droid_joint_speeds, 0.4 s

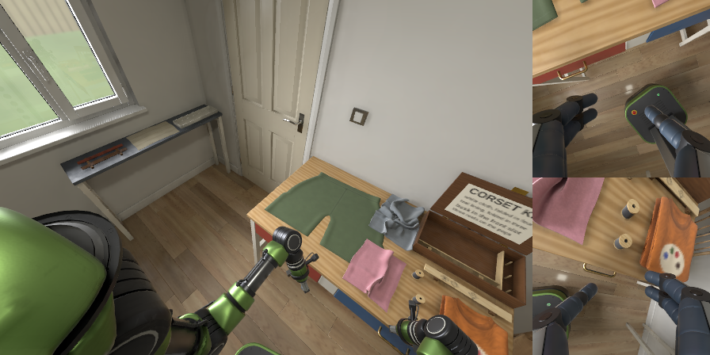R joints 27 -14 112 17 -96 54, 395 -385 915, 26 -42 -87, 6 -89 45, 65, tips 0 -42 145, 12 40 146, -12 40 146. L joints -20 0 101 38 -106 71, 424 24 932, 16 -7 -98, -70 -71 -6, 65, tips 0 41 145, 12 -40 146, -12 -40 146. Torso joints 761. Base. Head 22 45. Camera 108 30 1770, 66 26 -71, 37 -93 0

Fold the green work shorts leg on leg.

[-0.18, 0.21, -0.13, 0.11, 0.22, 0.82, 0.48, 0.000, 0.000, 0.000, 0.000, 0.000, 0.000, 0.000, 0.000, 0.000, 0.06, -0.09, 0.20, 0.08, 0.04, 0.21, 0.48, 0.000, 0.000, 0.000, 0.000, 0.000, 0.000, 0.000, 0.000, 0.000, 0.000, 0.000, 0.000, 0.000, 0.00, 0.00]
